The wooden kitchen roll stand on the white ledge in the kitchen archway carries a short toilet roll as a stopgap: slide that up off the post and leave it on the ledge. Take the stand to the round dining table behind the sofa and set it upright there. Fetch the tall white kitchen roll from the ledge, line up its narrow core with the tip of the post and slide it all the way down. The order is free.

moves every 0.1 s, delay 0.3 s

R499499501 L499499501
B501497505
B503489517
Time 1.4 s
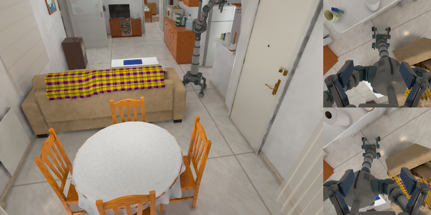C534 R738635999500600501467501406096e672620999 L745635999500600500467500406096e722619999

R498499499 B505479533
B508470548
B510463559
B512458565
B512457567
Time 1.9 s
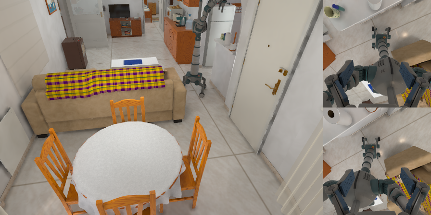C534 R744634999500600500476500403096e679620999 L745635999499600499476499403096e716619999

B512459565
B511464559
B509472548
L499499511 B506481534
B503491518
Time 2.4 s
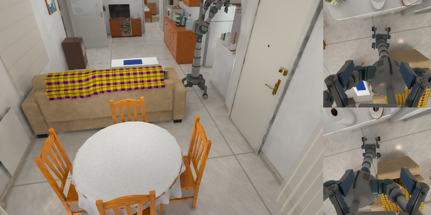C534 R758635999500600502500502400096e702620999 L743634999500600501500501400096e700619999

hold
hold
hold
hold
hold
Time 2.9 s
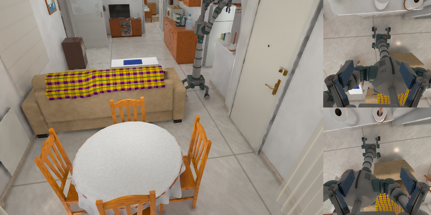C534 R762635999500600501507501400096e709620999 L743634999499600500507500400096e695620999

hold
hold
hold
hold
R498500501500500500493 L498500501500500500488 B500500500
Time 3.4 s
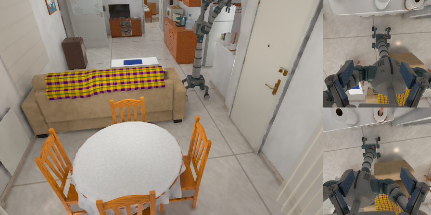C534 R762635999500600501507501400096e709620999 L743635999499600500507500400096e696619999

R501506502500500498500e505504493 L500505502500501499500
R504514501500500496488e508508485 L504513500500501497477
R510528499500500494500e512513474 L508526497499502495500e506507516
R514540497501500491493e512517468 L512537496499503493488e511511523
R517547496501500489500e513521465 L514544495499504492500e515515524
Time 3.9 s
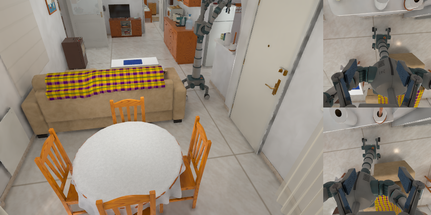C534 R763638999503600501507501400082e710622999 L744638999501600500506500400072e696620999

R517549496501499488493e515524467 L515547494499504491483e517516523
R516549496501499488500e517527469 L515547494499504490500e519518521
R516549496502500488493 L514547494499505490484e520519518
R517550497502500489500 L514547494499505491500e517516514
R517550497501500489493 L514547495499504491484e513512509
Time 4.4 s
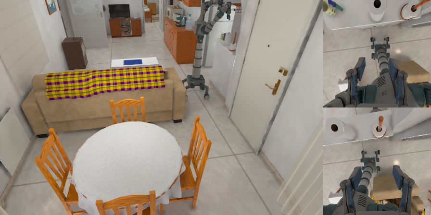C534 R773664999523597502508500400069e718633999 L752662999517599499499499400048e704627999

R516549496501500488500 L515547495499504491500e511510506
R516549496501500488500 L515548495499504491484e513510503
R516547496501499489500 L515548495499504490500e515509501
R515543497501499490500 L515547495499505490484e516509499
R511532498501500492500 L515547495499505491500e517509495
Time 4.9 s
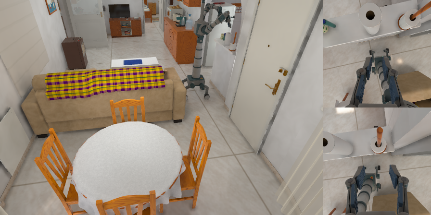C534 R783693999544590504508501400055e721643999 L761690999533594495490498401016e711634999

R506520499500501495500 L515547495499504491500
R502508499 L514545496500503491500
R500501500500500499500 L512541497500503491500
L509529498499503493500
L506517499499502496500
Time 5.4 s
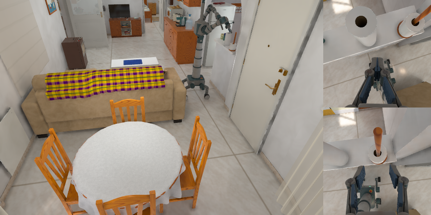C534 R788709999554584505508500400055e725648999 L770716999548587491481500402000e721639999

L503507501
L500501502e501499496
Le500498497
hold
hold
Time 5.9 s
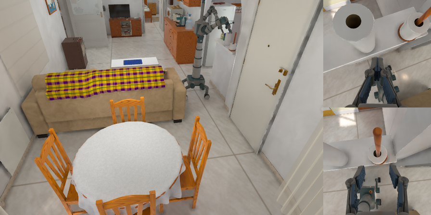C534 R788709999554584505508501400055e725648999 L773726999553584488478500402000e726642999

hold
R499497501
R498497502 L498497502
hold
hold
L499499501
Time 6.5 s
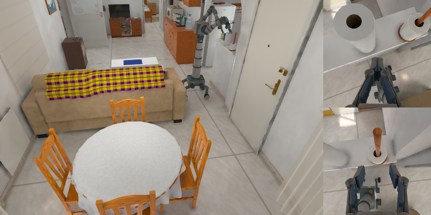C534 R788708999554584505508501400055e725648999 L773726999553584488478500402000e726642999

hold
R501499501
R506501501500500498500
R513504501500500496497
R521508502500500494500
R527510502501500493495e517514503
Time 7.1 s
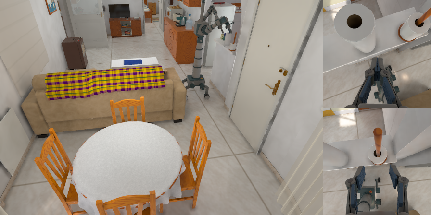C534 R789709999555584505508501400055e725648999 L773726999553584488478500402000e726642999

R529510502501500493500
R529510502501500492497e517517503
R527510502501499492500e518522501
R522508502501500493500e515518501
R516505501501500495500
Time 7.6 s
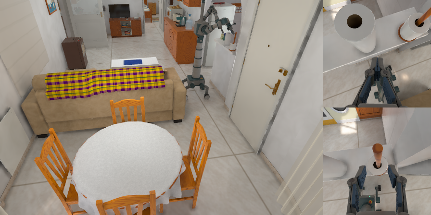C534 R803714999563577505508500400047e733654999 L773726999553584488478500402000e726642999

R509502501500500497500
R503499501500500498500
hold
hold
R498498501500500500465
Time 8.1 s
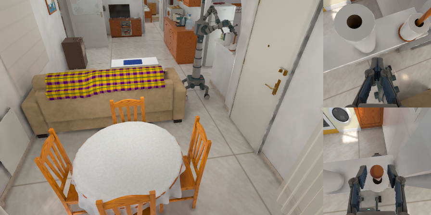C534 R813718999570571506508500400047e738659999 L773726999553584488478500402000e726642999

hold
hold
hold
hold
hold
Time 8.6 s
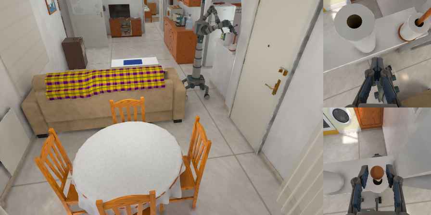C534 R813718999570571506508501400024e738659999 L773726999553584488478500402000e726642999

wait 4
R498498501
hold
hold
R498494501
R498489501
R499482501
R498478502
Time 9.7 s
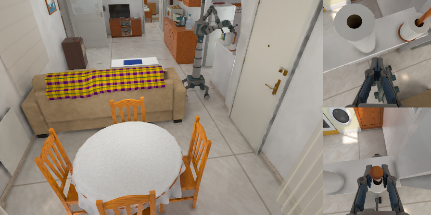C534 R813718999570571506508501400020e738659999 L773726999553584488478500402000e726642999

R497480502
R498485501
hold
R499496501500500499500
hold
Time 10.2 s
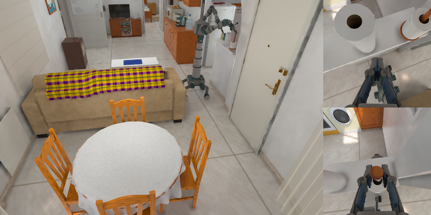C534 R812710999570571506508501400020e736656999 L773726999553584488478500402000e726642999

hold
R497497506
R497497512
R497497522
R497498531e514491526
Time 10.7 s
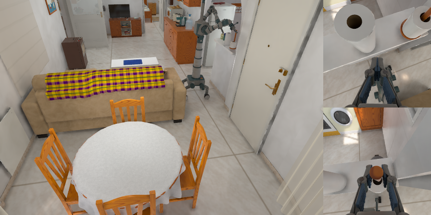C534 R813709999570571506508501400020e736656999 L773726999553584488478500402000e726642999

R496498536e515490531
R496498535e514493531
R496503527e512498524
R497509516e510502515
R498512506
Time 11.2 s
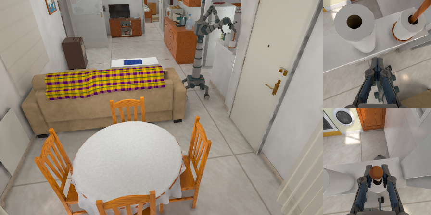C534 R812709999570571506508501400020e742652999 L773726999553584488478500402000e726642999

R498514500
R497513499
R497509499
hold
R498500500
